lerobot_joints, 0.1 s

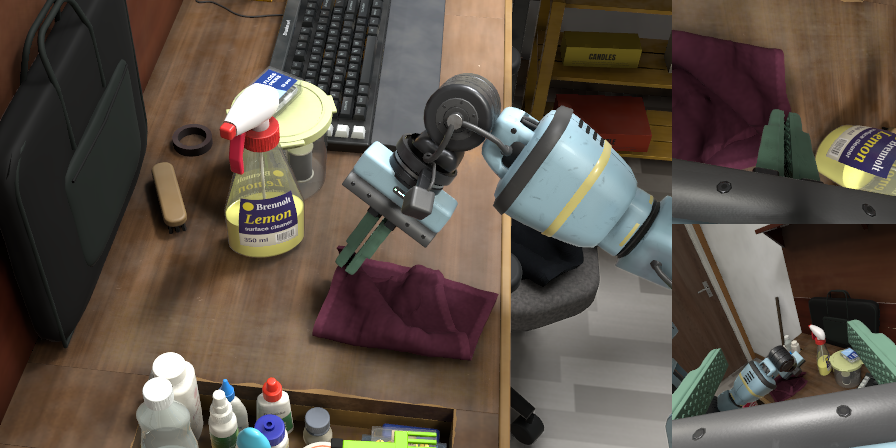R joints 67 38 -22 131 -82 53 -12, 408 -58 506, 16 98 -7, 99 -16 -2, 110. L joints 27 -2 12 108 -30 -87 -89, 443 422 58, 25 52 -82, 89 20 40, 3. Torso joints 427. Camera -31 969 852, 47 -52 -71, -74 -67 0
{"right_j1.pos": 66.9, "right_j2.pos": 37.5, "right_j3.pos": -21.7, "right_j4.pos": 131.0, "right_j5.pos": -82.5, "right_j6.pos": 53.0, "right_j7.pos": -11.7, "right_grip.pos": 100, "left_j1.pos": 26.8, "left_j2.pos": -2.3, "left_j3.pos": 12.5, "left_j4.pos": 108.4, "left_j5.pos": -29.8, "left_j6.pos": -86.7, "left_j7.pos": -89.1, "left_grip.pos": 3, "t1.pos": 427.0}

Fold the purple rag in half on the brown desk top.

{"right_j1.pos": 66.9, "right_j2.pos": 37.5, "right_j3.pos": -21.6, "right_j4.pos": 131.0, "right_j5.pos": -82.5, "right_j6.pos": 53.0, "right_j7.pos": -11.6, "right_grip.pos": 100, "left_j1.pos": 27.0, "left_j2.pos": -3.2, "left_j3.pos": 11.9, "left_j4.pos": 108.7, "left_j5.pos": -30.9, "left_j6.pos": -87.2, "left_j7.pos": -89.0, "left_grip.pos": 5, "t1.pos": 426.8}
